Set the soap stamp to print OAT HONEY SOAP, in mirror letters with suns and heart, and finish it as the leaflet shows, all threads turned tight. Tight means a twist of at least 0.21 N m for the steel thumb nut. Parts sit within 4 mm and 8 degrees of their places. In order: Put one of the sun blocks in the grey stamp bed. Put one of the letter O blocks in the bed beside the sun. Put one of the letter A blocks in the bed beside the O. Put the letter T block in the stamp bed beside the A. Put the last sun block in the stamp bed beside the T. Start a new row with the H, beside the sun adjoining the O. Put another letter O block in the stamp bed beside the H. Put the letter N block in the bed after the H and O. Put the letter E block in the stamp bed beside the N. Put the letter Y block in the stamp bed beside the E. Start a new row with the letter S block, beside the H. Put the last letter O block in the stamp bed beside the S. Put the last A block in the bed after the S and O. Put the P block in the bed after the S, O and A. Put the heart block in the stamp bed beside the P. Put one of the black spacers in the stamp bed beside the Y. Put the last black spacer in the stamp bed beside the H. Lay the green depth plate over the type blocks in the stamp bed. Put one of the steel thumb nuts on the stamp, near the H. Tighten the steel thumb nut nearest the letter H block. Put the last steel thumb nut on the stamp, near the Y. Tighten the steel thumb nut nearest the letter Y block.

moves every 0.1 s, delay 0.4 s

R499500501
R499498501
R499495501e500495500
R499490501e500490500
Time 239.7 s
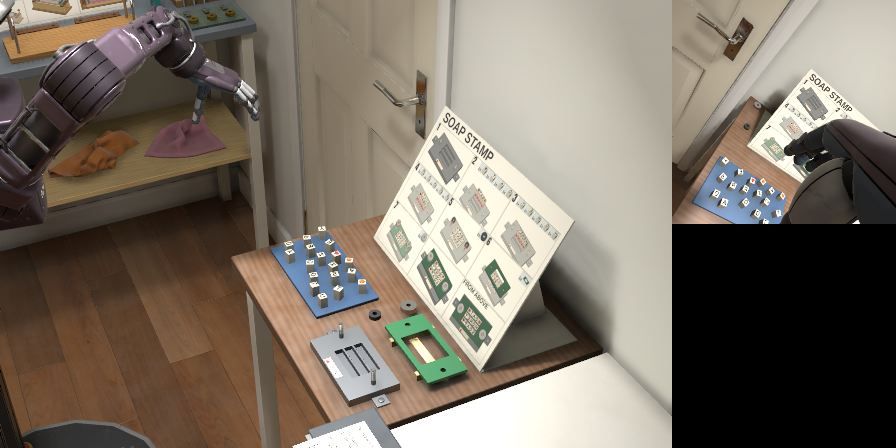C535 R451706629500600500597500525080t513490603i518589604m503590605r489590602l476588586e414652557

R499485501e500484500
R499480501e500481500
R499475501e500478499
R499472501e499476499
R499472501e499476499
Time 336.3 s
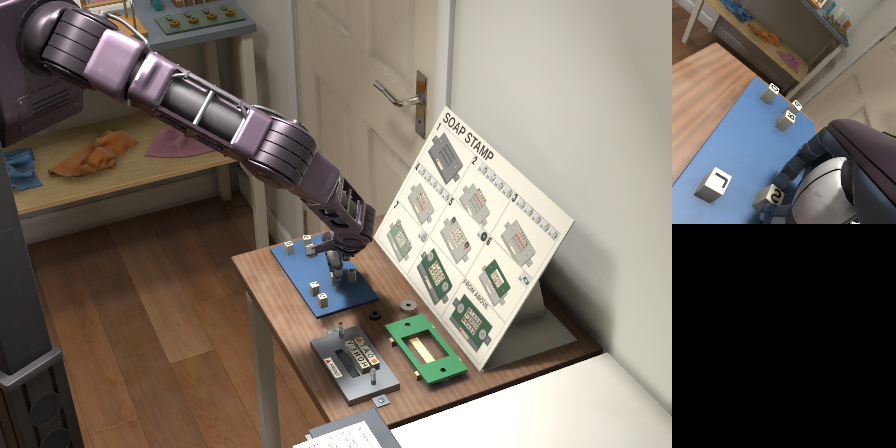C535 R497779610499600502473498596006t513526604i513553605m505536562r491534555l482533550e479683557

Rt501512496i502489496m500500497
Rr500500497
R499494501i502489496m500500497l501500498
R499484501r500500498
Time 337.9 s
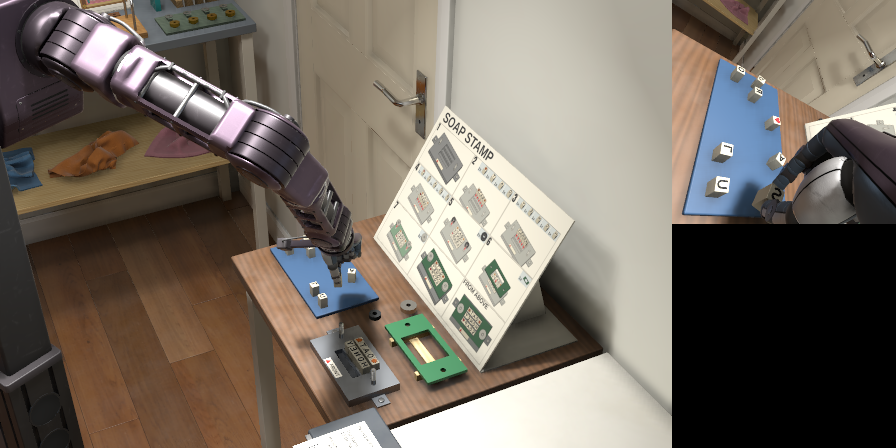C535 R498766591508600499514500599002t513528604i514550605m506537554r492535548l482534544e476668534

R502500478501517496500
R503500472502522495500
R504500463503529493500
R505500453504533492500
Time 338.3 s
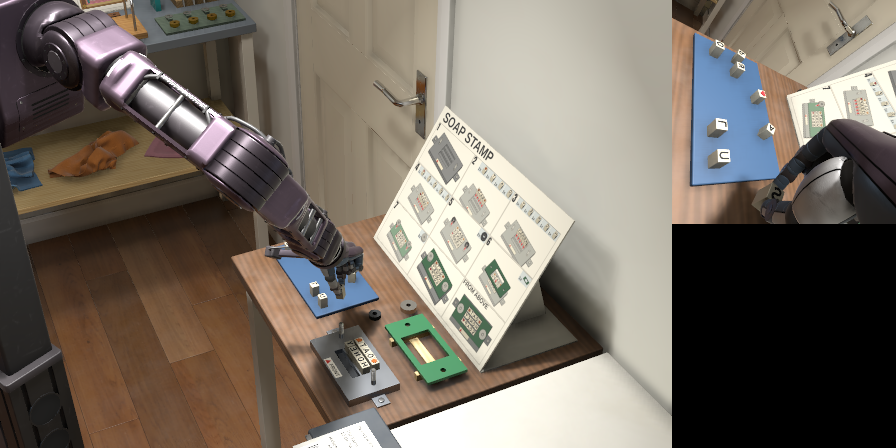C535 R499766582512599499535497594003t513528604i514550605m506538553r492535548l482534543e469670524

R505500449505533491500
R505505452505528492500
R505513458504523493500
R503521472503516495500
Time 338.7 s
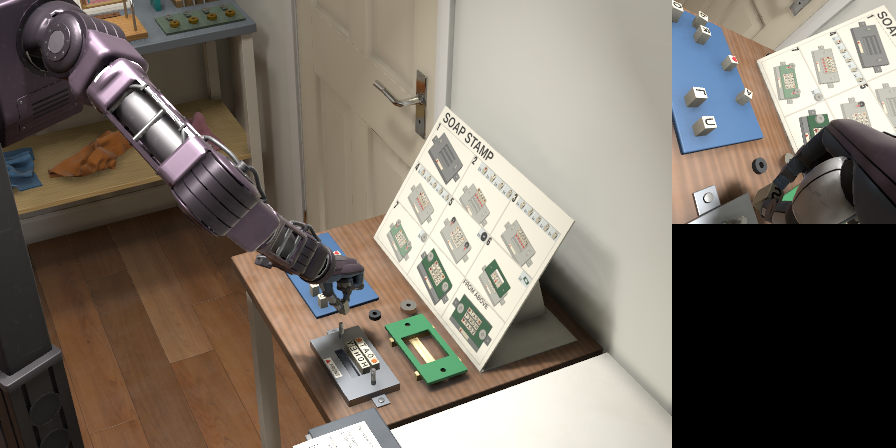C535 R501766571518598496561492579003t513528604i514550605m506538553r492535548l482534543e458674515

R501525487502509497500
R500519498
R499509502500501500500
hold
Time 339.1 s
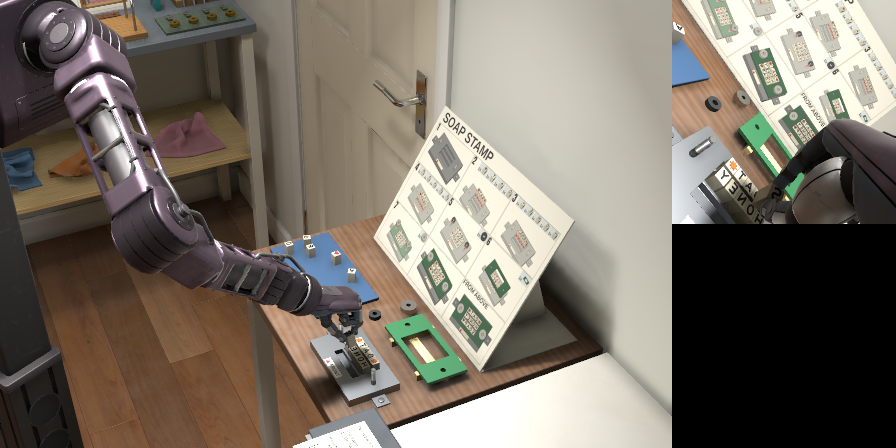C535 R503767551526596494585480549003t513528604i514550605m506538553r492535548l482534543e439683507

hold
hold
hold
R500500502
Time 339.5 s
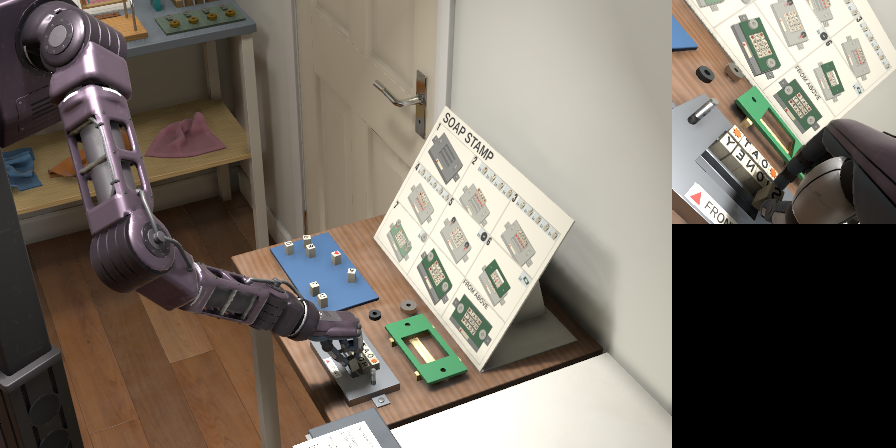C535 R503775548528596494588477542003t513528604i514550605m506538553r492535548l482534543e432692510

hold
R500500502
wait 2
R501502501499501499500
R501505502499502499500
R501505502
R500503501
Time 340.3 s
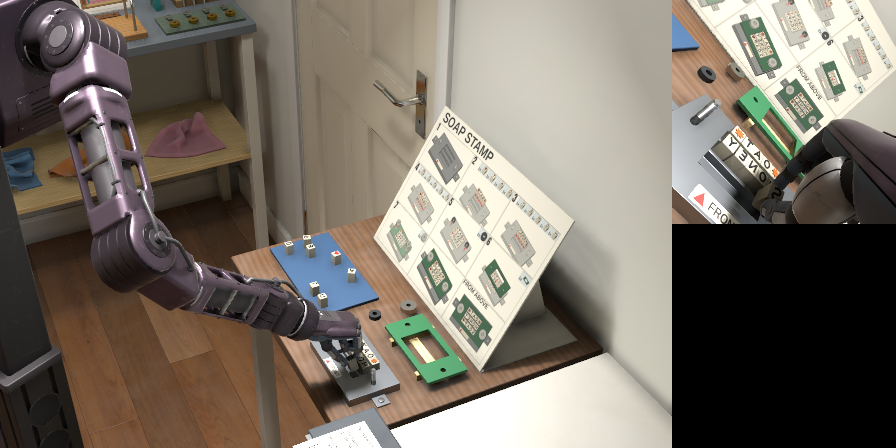C535 R503775548528596494588477541003t513528604i514550605m506538553r492535548l482534543e432692511

R498502500
R497502500500500501500
R499501501498501505500
R503500502496501508500
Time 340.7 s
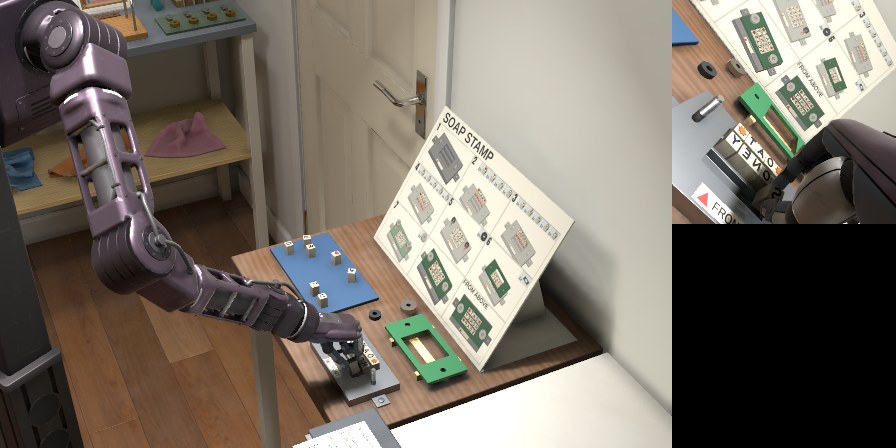C535 R503777548528596492589477540003t513528604i514550605m506538553r492535548l482534543e432694512

R503500502496501507500
hold
hold
hold
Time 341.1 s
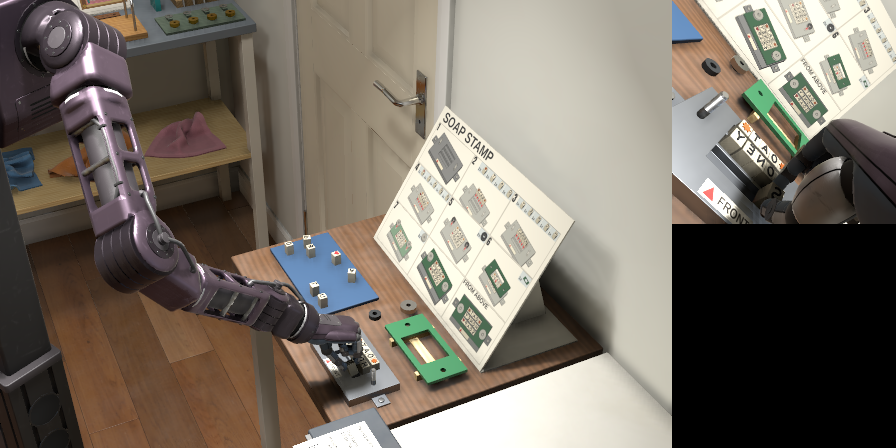C535 R503777548525596491590481540002t513529604i514550605m506538553r492535548l482534543e433693512

hold
R500500501t501506498i501494498
Rt500499500i500499500
Rt500498500i500502500
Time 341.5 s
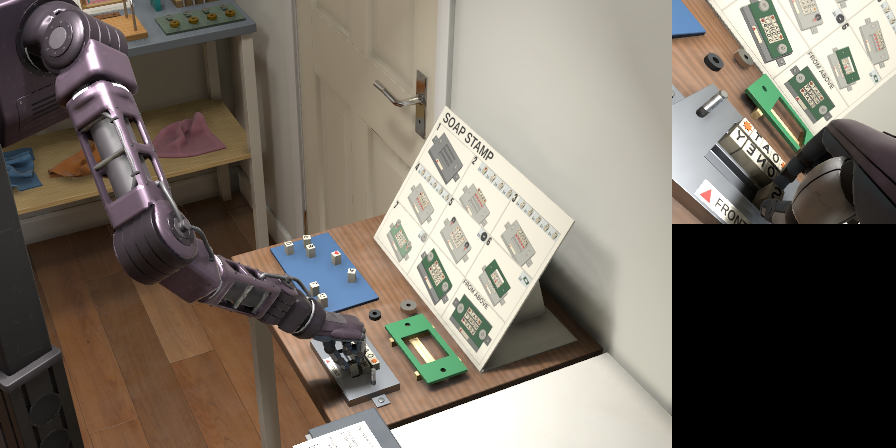C535 R503777548520597488591486540002t513529604i514550605m506538553r492535548l482534543e440689512

Rt500496500i500504500
Ri500504500
hold
Ri499503500
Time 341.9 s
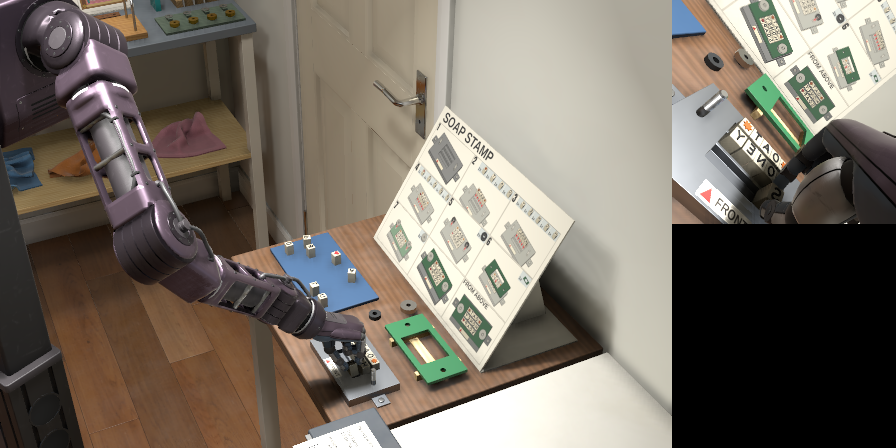C535 R503778548520597488591486540004t513527604i514551605m506538553r492535548l482534543e440689512

hold
R500494501i499503500
R500485501i500503501e509484494
R498478509t500499500i500501501m500499502r500500502l500500501
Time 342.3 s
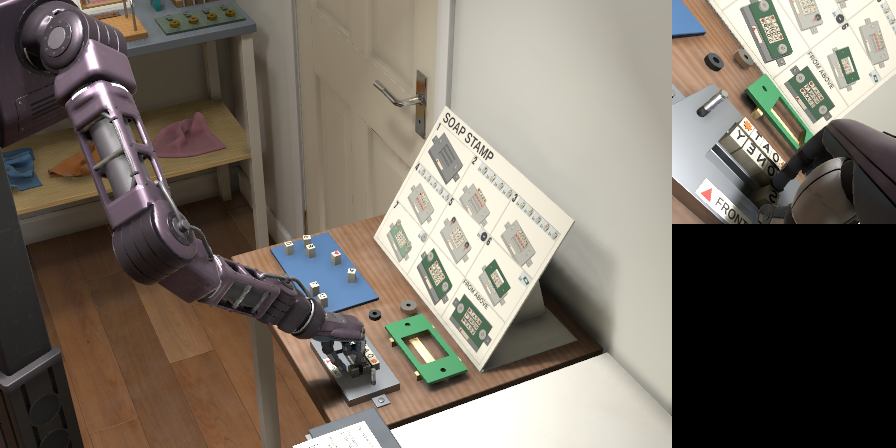C535 R503777548520597488591486540009t513524604i514553605m506538553r492535548l482534543e440689512

R493477522500499501500m500499506r500498503l500500503
R487482537501499502500m500499507r500499505l500499502
R482490550501499503500r500500503l501499505
R480497557502500503500m500500502r500500502
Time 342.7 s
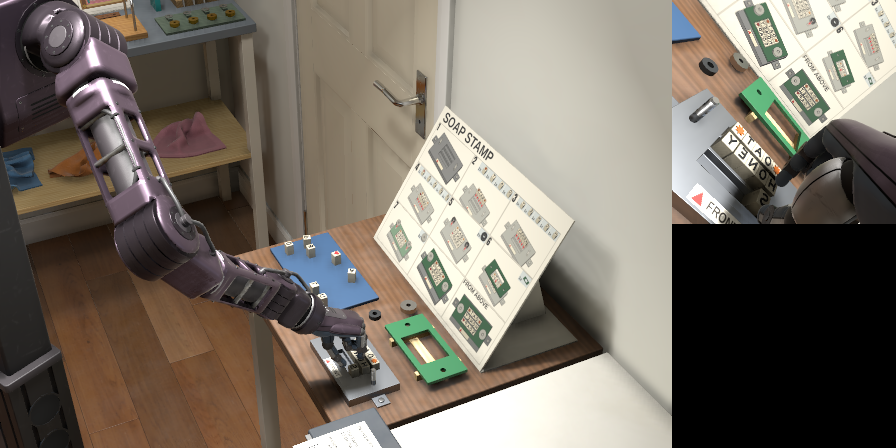C535 R503774548520597488591486540010t513524604i513556605m506538553r492535548l482534543e441687511

R480500558502499504500m500500502r500500502
R479500559503499504500e505526524
R480500558503499504500r500500502l500500501
R480500558503499505500m500500502
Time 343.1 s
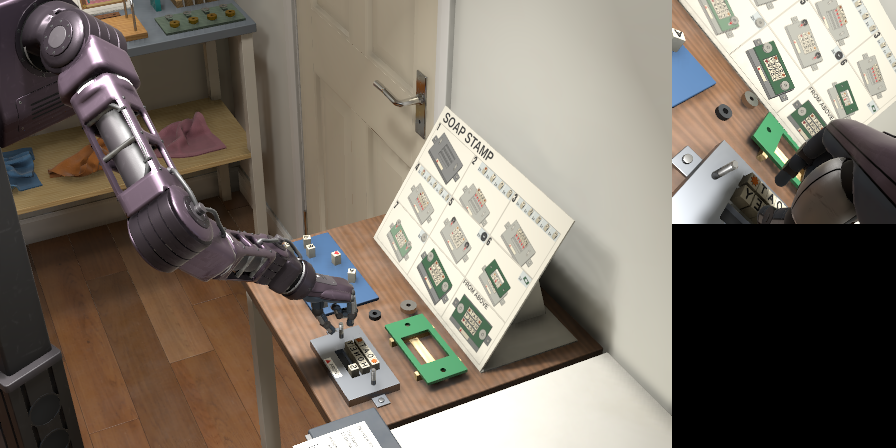C535 R498768563518598490591488540010t513523604i513556606m506536559r492534552l482533547e446683511

R480499557502499505500
R479499559503498505500
R479500558503499504500
R479500558503499504500
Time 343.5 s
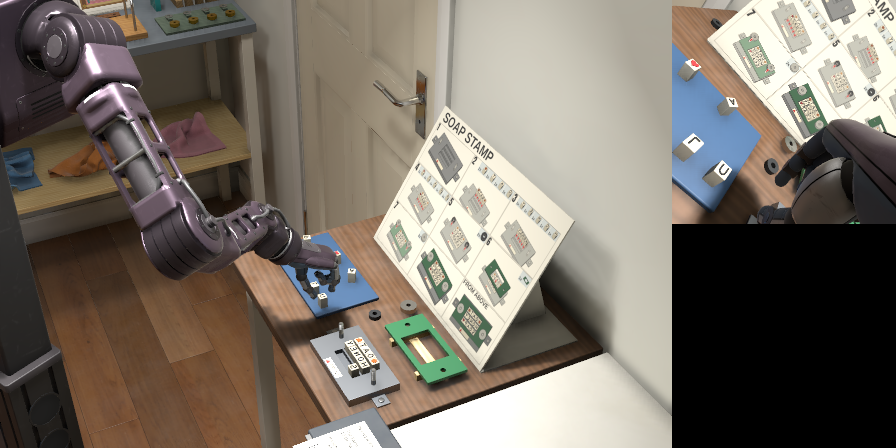C535 R491768587513599494591491540010t513523604i513556606m506536561r492533554l482533550e447694520

R479500558502499503500e495524544
R480502556502499503500
R482506551502499503500
R486511539
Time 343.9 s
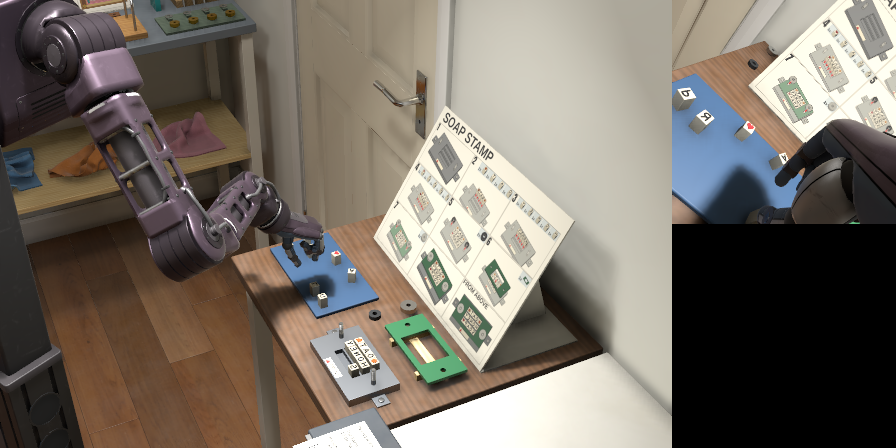C535 R483768610507600497591495542010t513523604i513556606m506536562r492533555l482533550e446706534

R491518522
R496517509
R498510503
hold
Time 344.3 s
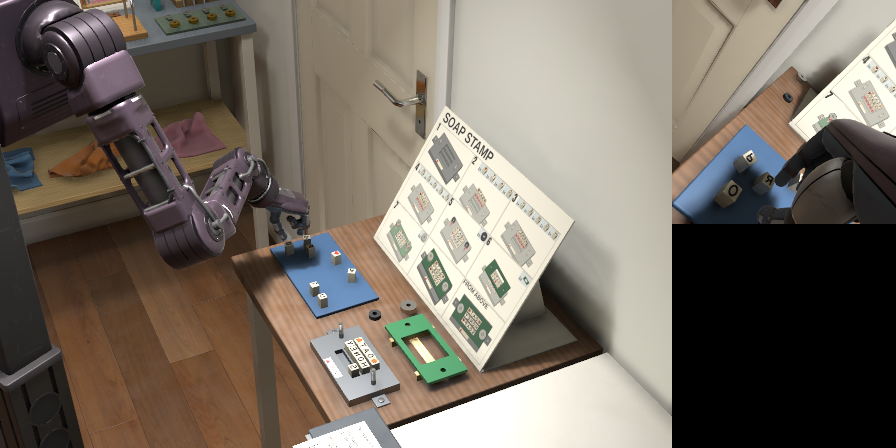C535 R476770631502600500590498543010t513523604i513556606m506536562r492533555l482533550e443715552

R499500500
hold
hold
hold
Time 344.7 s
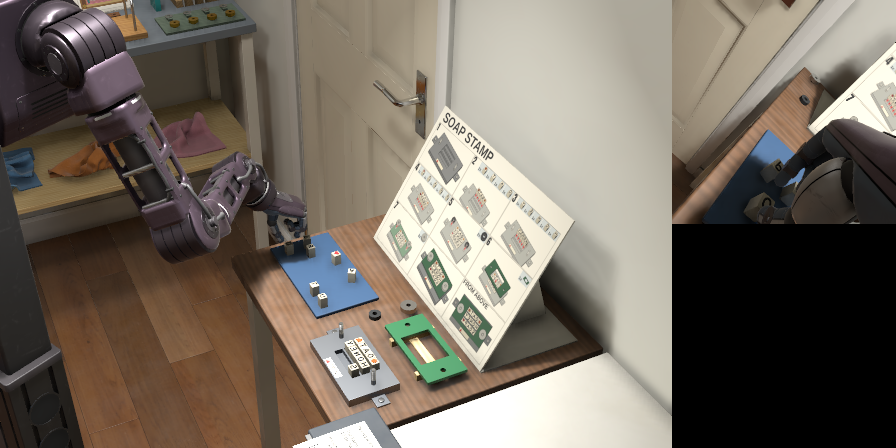C535 R475775635502600500590498543010t513523604i513556606m506536562r492533555l482533550e441718559

hold
R500500499
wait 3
R499505501
R499510500
R498510500500501500500
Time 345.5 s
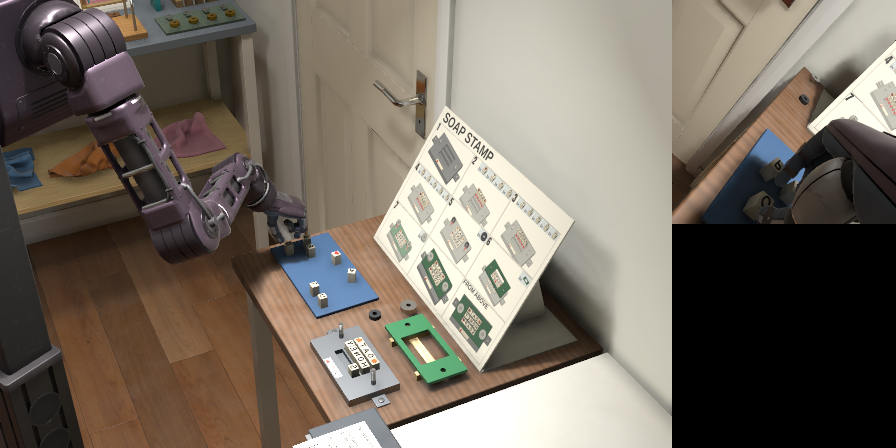C535 R475775635502600500590498543010t513523604i513556606m506536562r492533555l482533550e441718558

R499507500
R499503501
hold
hold
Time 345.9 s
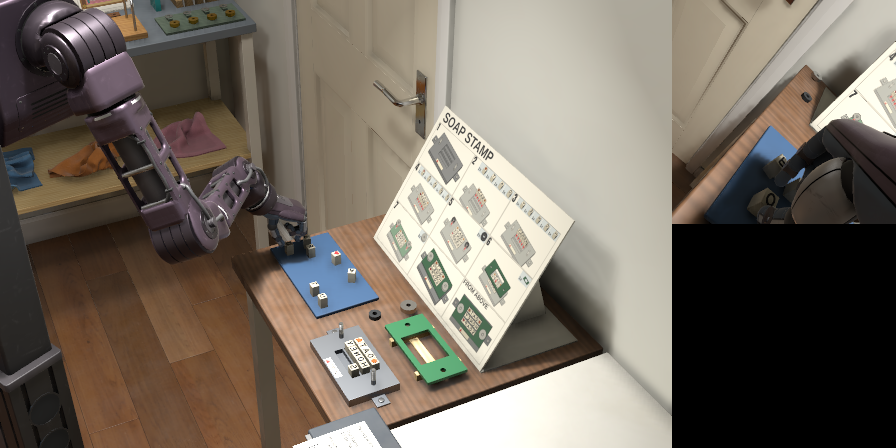C535 R475778634502600500590498543010t513523604i513556606m506536562r492533555l482533550e440718559

hold
Rt499504500i500494500
hold
Rt500504500i501493499
Rt500504500i501493499
Rt500501500i500496499
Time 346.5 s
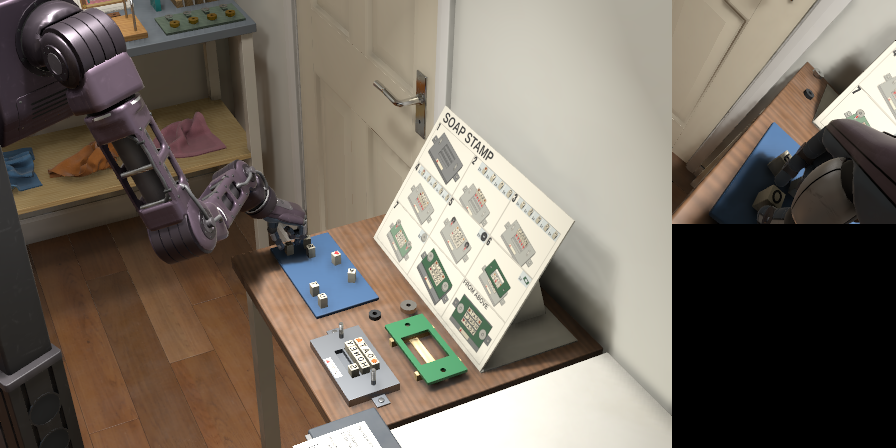C535 R475779635502600500591498542010t513523604i513556606m506536562r492533555l482533550e439718560

Rt501506498i501493498m500500499r500501499l500500499
Rt502511496i502489496m500500497r500500498l500500498
Rt502513496i502489496r500500497
R499495500t501513496i502488496m500500497l501500498
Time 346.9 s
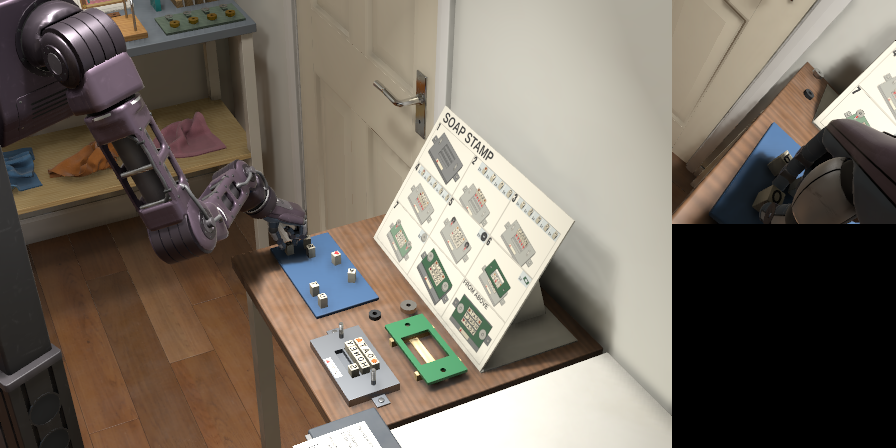C535 R475779635502600500591498542004t512526605i513550606m506536562r492533555l482533550e439718560

R499485500m500500497r500500498l501500498
R501475495r500500498
R504468486500500499500m500500497r500500498l500500498e513491480
R509472472500500498500
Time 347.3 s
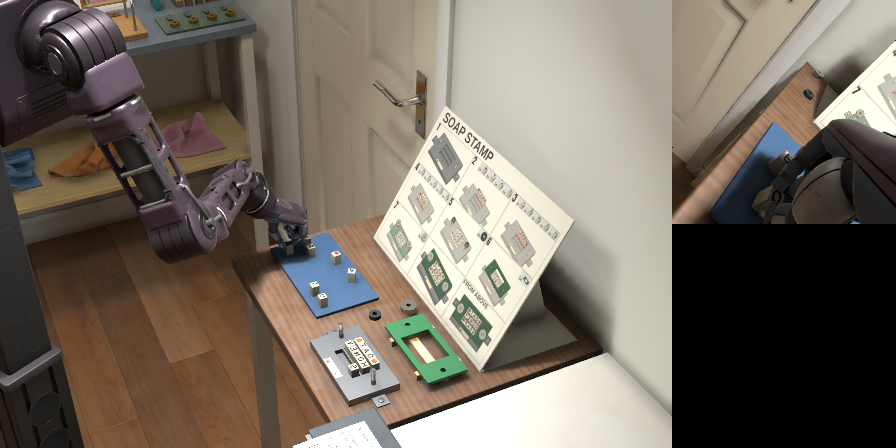C535 R475779634502600500591498542003t513527604i514549605m506536560r492534553l482533548e439718560

R514483457499500497500m500500497r500500498l500500498
R518493447499500496500
R519498443498500495500
R518499443498500494500m500501498r500501499l500501499
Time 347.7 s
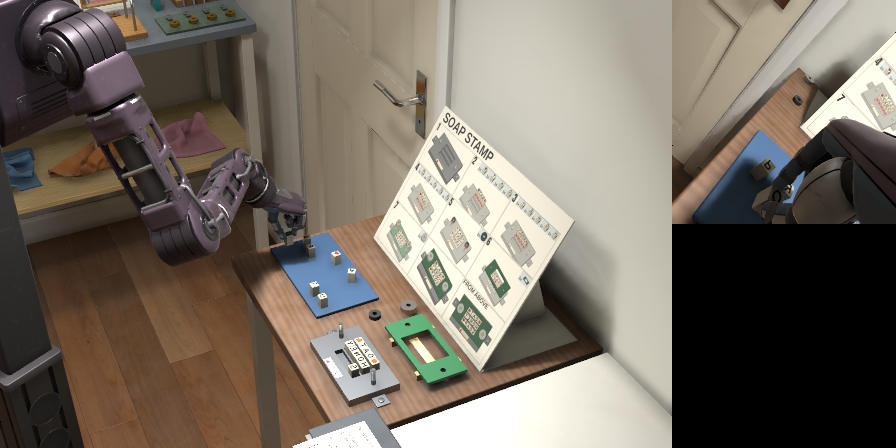C535 R475770632503600500591497542003t512527604i514549606m506536557r492533551l483533546e442717555

R518500445498501494500e505470458
R518500445499501494500e504468461
R519500444498501493500e502467464
R519500444498500493500t502512497r499501499l500501499
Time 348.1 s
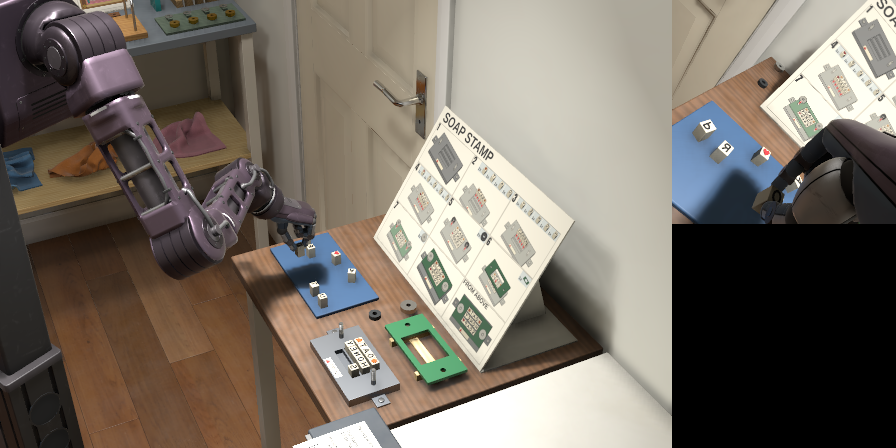C535 R482766612508600499590493542003t512527604i514549606m506536554r492533549l482533544e445709537

R519500444498500494500
R518500445498500494500
R518500444498501494500
R517505448499501495500
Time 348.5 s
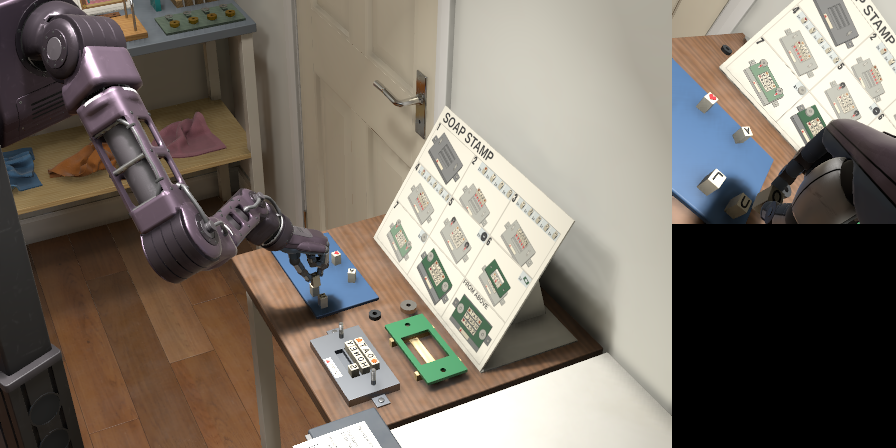C535 R489766590516599497590487542003t512527604i514549606m506537553r492534548l482534544e446696522

R516512454499501496500e486498491
R511520467e487509499
R506523483
R501519496
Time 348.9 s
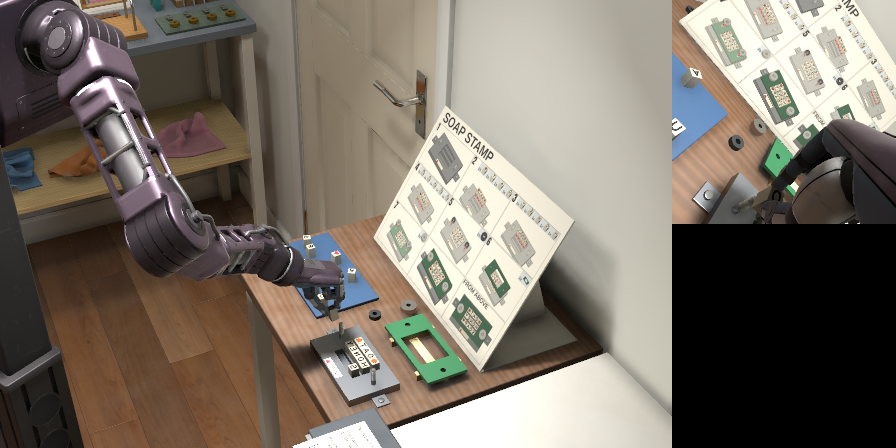C535 R496766567524597495589480542003t513527604i514549606m506537553r491535547l482535543e443685511

R500510502
R499503502
hold
hold
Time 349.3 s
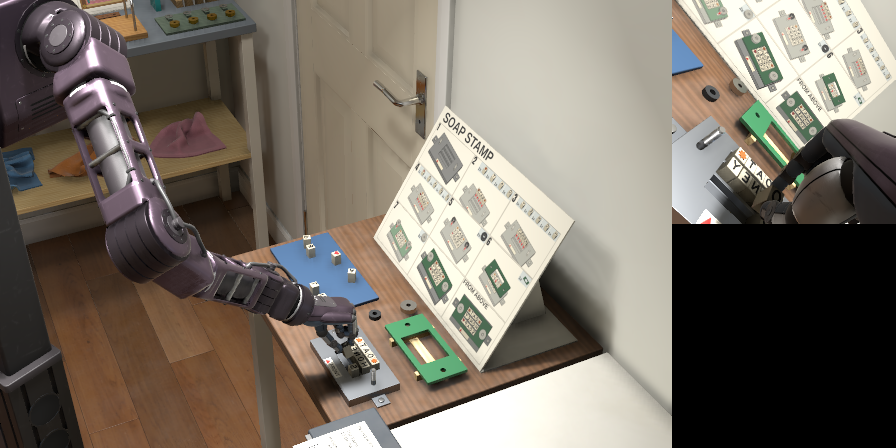C535 R501773552527596494588478542003t513527604i514549606m506537553r491535547l482535543e438687510

R502502499499501499500
R504503498499502499500
R504504499500502499500
R501503500
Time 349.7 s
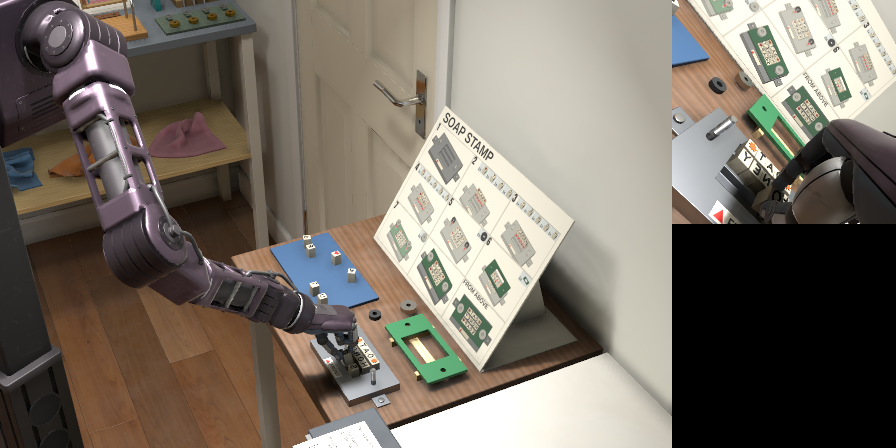C535 R501775552527596494588478541003t513527604i514549606m506537553r491535547l482535543e436690511

R498502500
R497501500499500500500
R499501501497500504500
R503501503496501508500
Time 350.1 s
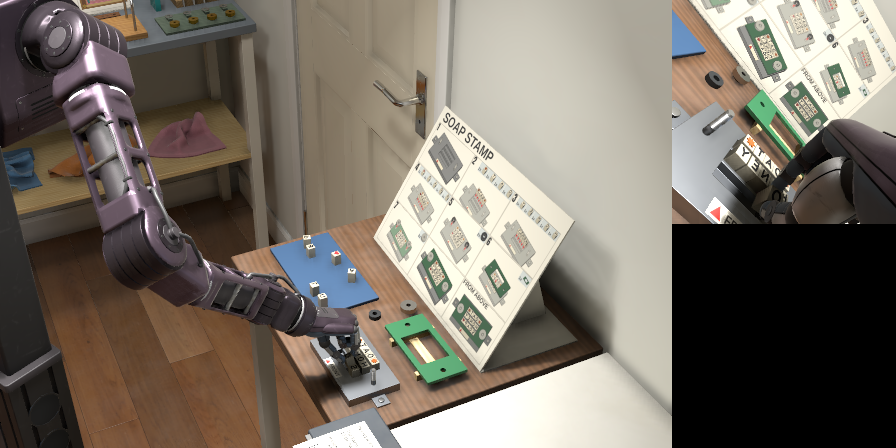C535 R502776551528596493589477540003t513527604i514549606m506537553r491535547l482535543e436691512

R503501502497501508500
hold
R499499501499500501500
hold
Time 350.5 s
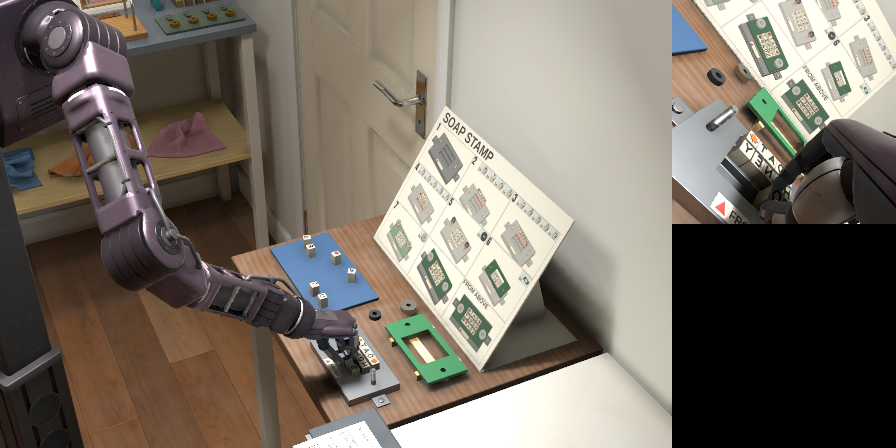C535 R502777551527596492589479540003t513527604i514549606m506537553r491535547l482535543e437691512

hold
R500500501
Rt501506498i500494498
Rt501500500i500500501
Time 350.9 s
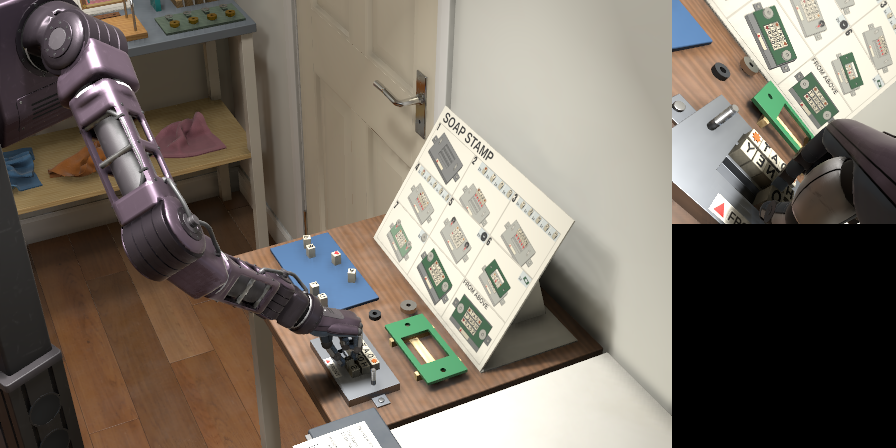C535 R502778551520597489591486540003t513527605i514549606m506537553r491535547l482535543e443688512

Rt500498500i500502500
Rt500496500i500504500
Rt500495500i500508499m500500502r500500501l500500501
Ri499509499m500498503l500500503
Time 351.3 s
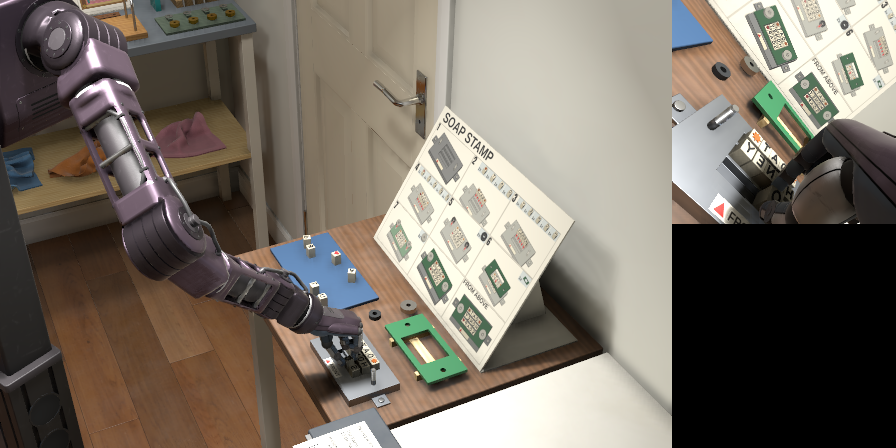C535 R502778551520597489591486540003t513527605i513549606m506537553r491535547l482535543e443688513

Rt500499500i499509500m500499506r500499505l500499503
Rt500501500i499508500r500499504l501498505
R501494502i499508501l501498503
R501485502m499500502r500500502l501499502
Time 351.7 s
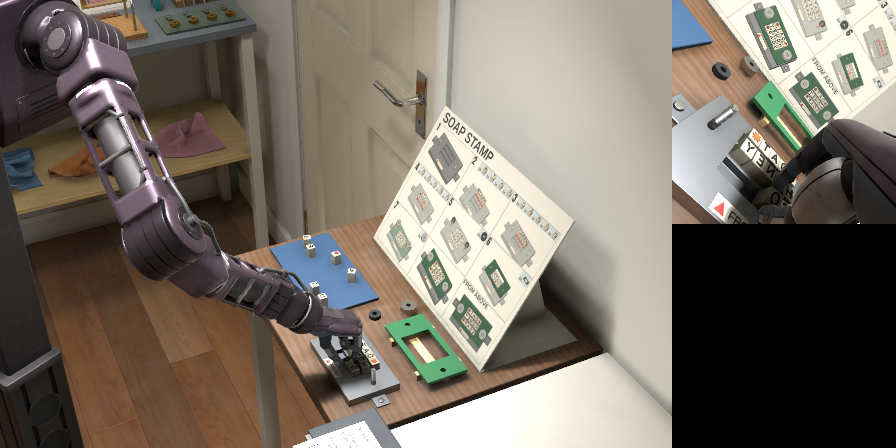C535 R502778551520597489591486540008t513523605i514550605m506537553r491535547l482535543e443688513

R501478509500497501500i499503501m499500504r500500502l500500501
R500477521500493502500i500497501l500500502
R500482536499487504500i500495500m500500502r500500502
R500491548499480506500m500501501r500500502
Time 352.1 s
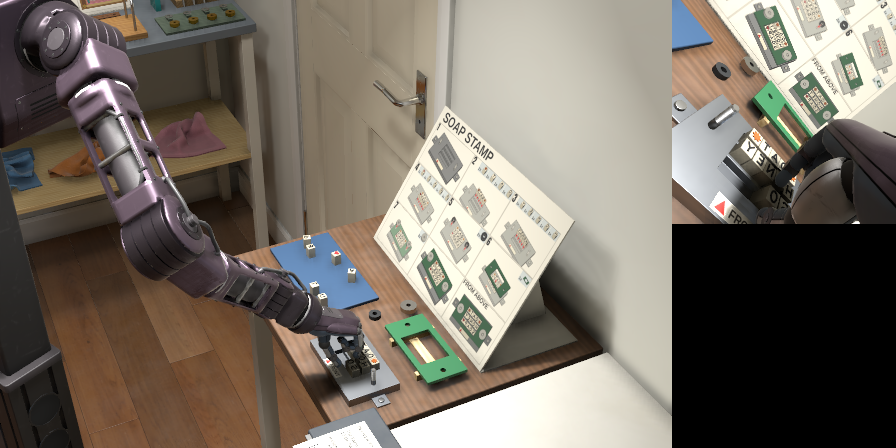C535 R502777551520597489591486540012t513522605i513557604m506536559r491534552l482533548e443688512

R501497554499475507500
R501500555499472508500
R501499551500472508500
R501499545500474507500
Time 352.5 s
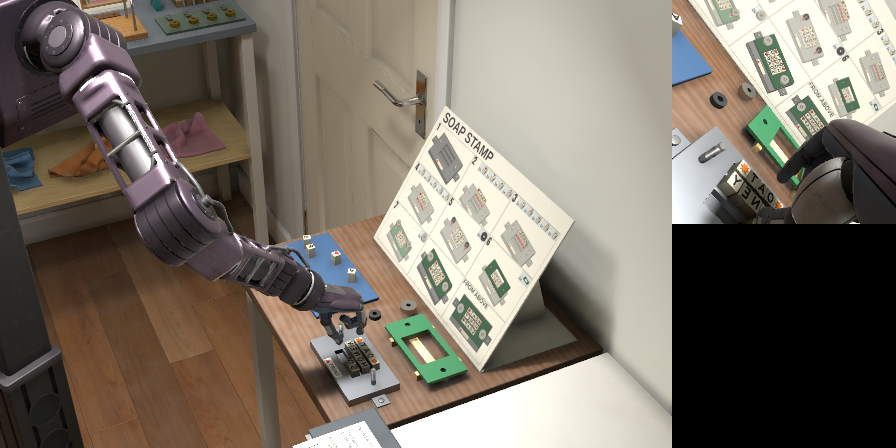C535 R502769558518598490587488548012t513522605i512559606m505536562r491534554l482533550e450680512

R501499540501477506500
R501499536501480505500
R501498531501483504500
R500499528501485503500
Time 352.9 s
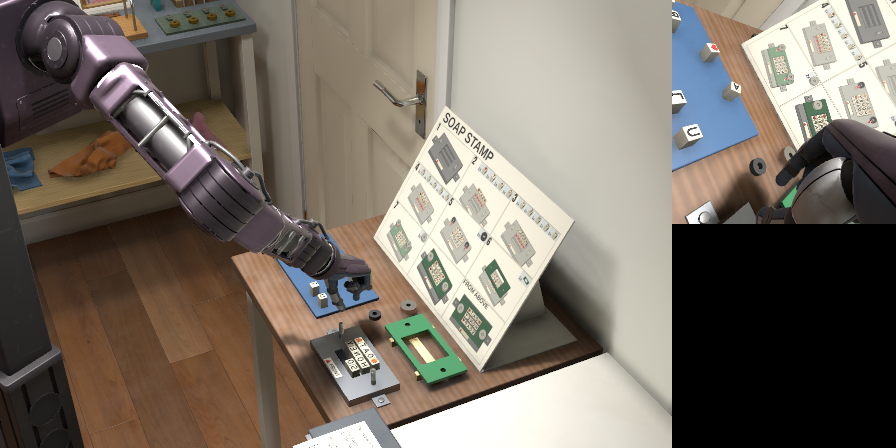C535 R503769579511599494565497576012t513522605i513557605m505537562r491534555l482533550e463678522

R499499528502486503500
R499502531502486503500
R499506536501485503500
R501511533501486502500
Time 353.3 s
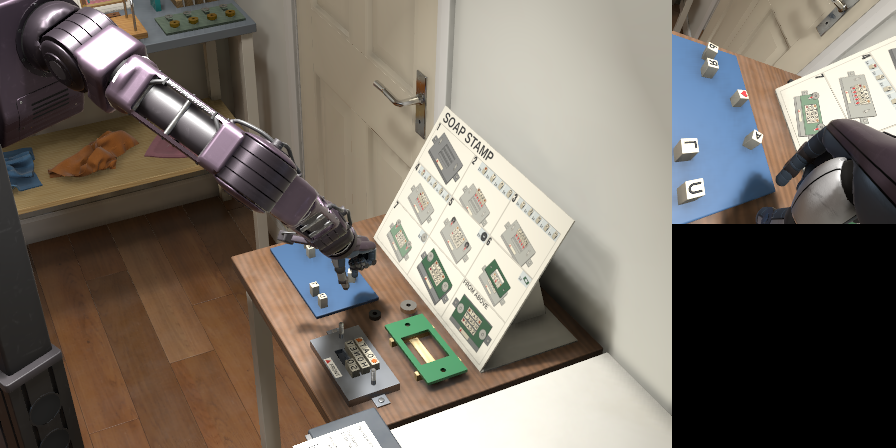C535 R504768594506600498542500591012t513522605i513557605m505537562r491534555l482533550e473675533

R501516522500490501500
R499516509500495501500
R498509502
hold
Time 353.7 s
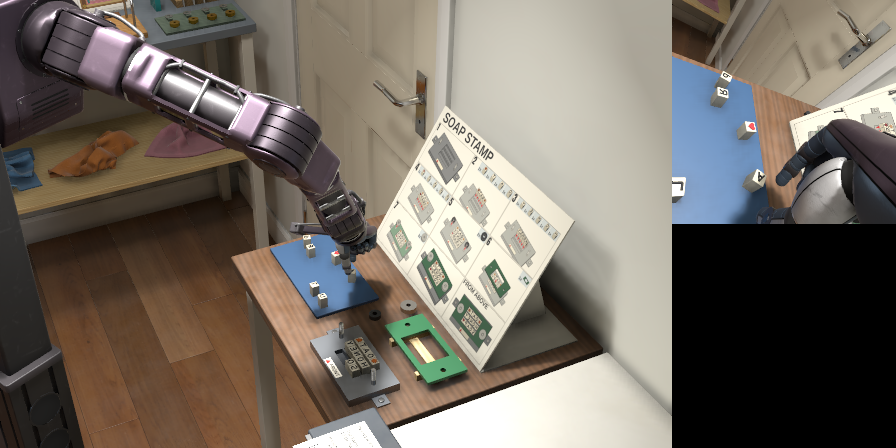C535 R504770606502600501523498597012t513522605i513557605m505537562r491534555l482533550e482672550

hold
R498500500
R498501501
R499506500
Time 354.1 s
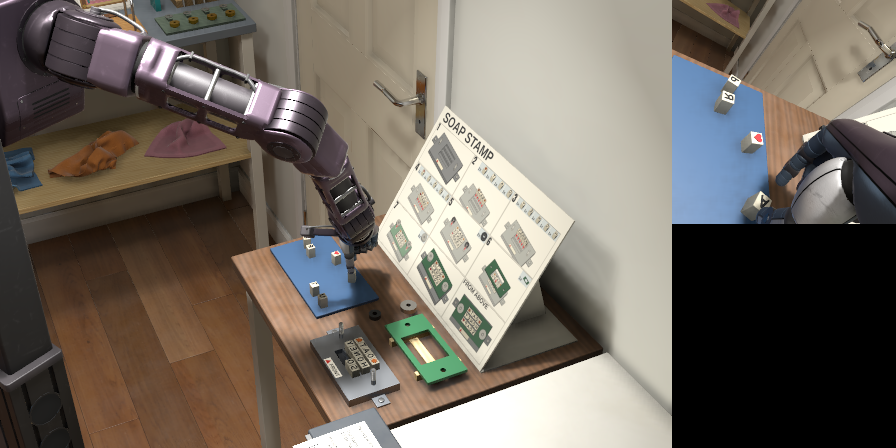C535 R505775612500600502514498599012t513522605i513557605m505537562r491534555l482533550e483675561

R499510500500499499500
R498510500
R498507500
hold
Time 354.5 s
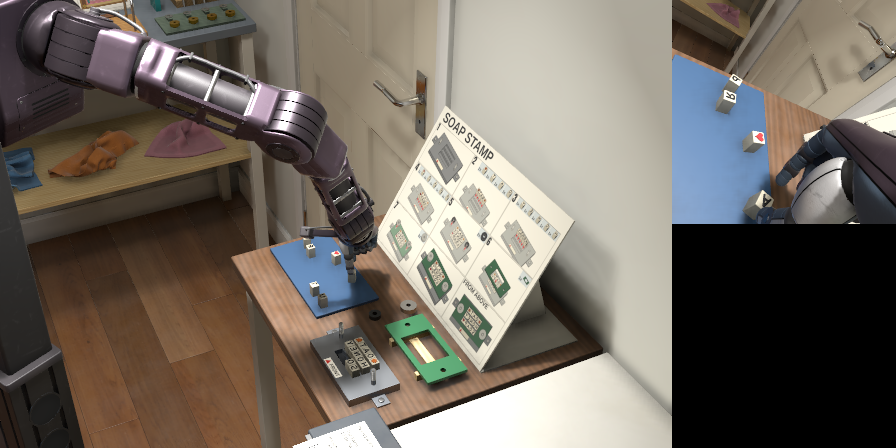C535 R505775612500600502514498599012t513522605i513557605m505537562r491534555l482533550e483675561

hold
hold
hold
hold
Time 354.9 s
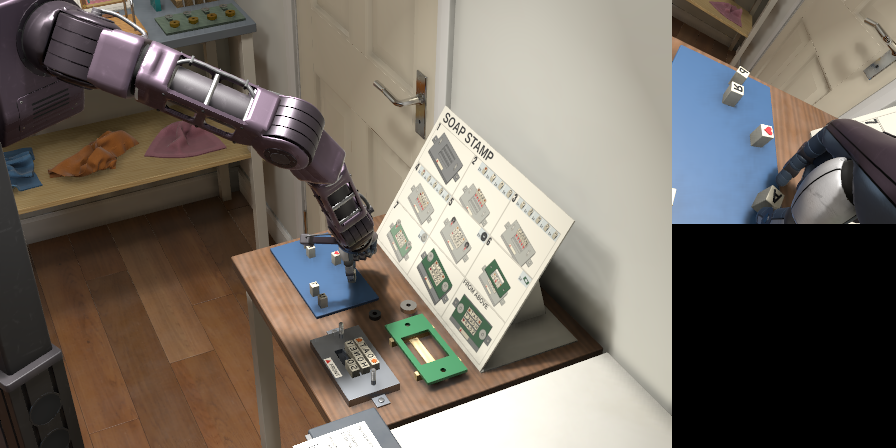C535 R505779612501600502513498599012t513522605i513557605m505537562r491534555l482533550e482678563

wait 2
Rt499505500i500495500
hold
Rt500506500i501495500
Rt500506500i501495500
Rt500506500i500495500
Rt500504499i500497499
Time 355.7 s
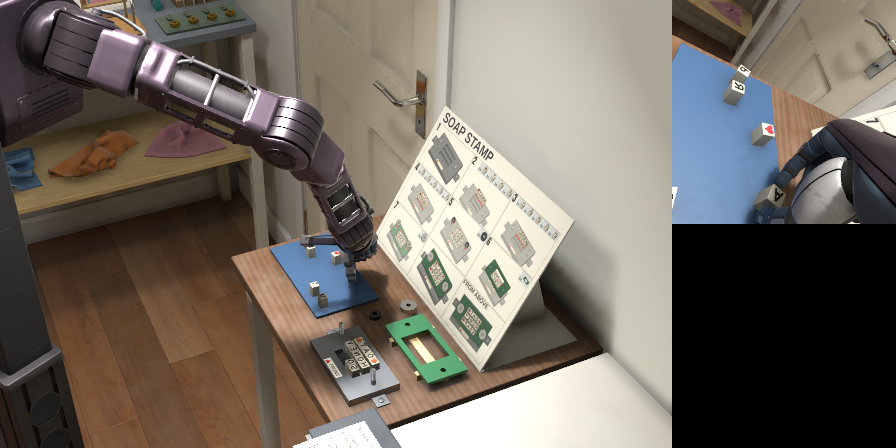C535 R505779612501600502513498599009t513524605i513555605m505537562r491534555l482533550e482678563

Rt501508497i501492497m500500498r500500499l500500499
Rt501512495i502488495m500500497r500500497l501500498
R498493500
R498482500t501514496i502488496m500500497l501500498
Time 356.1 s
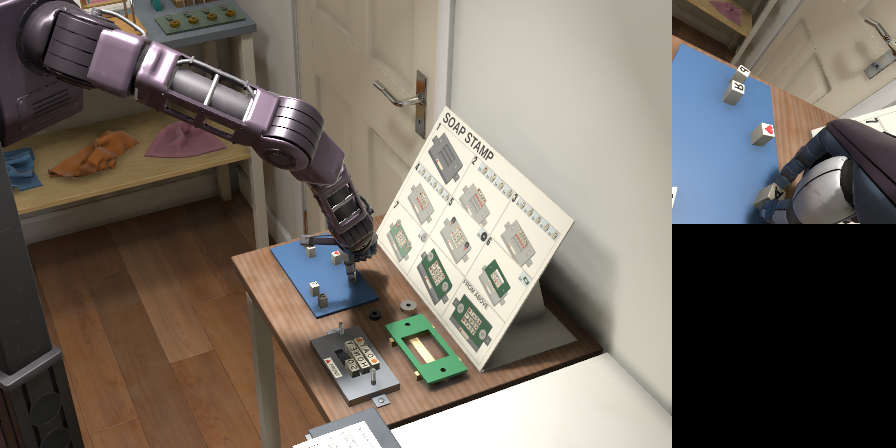C535 R505779612501600502513498599003t512528606i513551606m505537563r491534555l482533550e482678563

R499473496499495500500r500500498l501500498
R498469489499487499500m500500497r500500498
R497474478499477497500r500500498l500500498
R496483467498469496500e504481489
